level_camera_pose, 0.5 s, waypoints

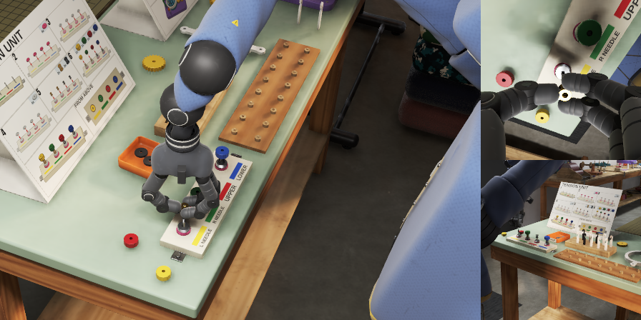R -46 1130 1035, 0 100 0, 100 0 2, 0, tips 0 -13 159, 15 10 160, -15 8 160. Base. Camera 2071, 4 69 72, 100 -6 0
R489783509500600500600500502000t500500500i500500500m500500500 B500500500

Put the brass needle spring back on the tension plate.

R489786510500600501600500503000t500502499i500497498m500499500
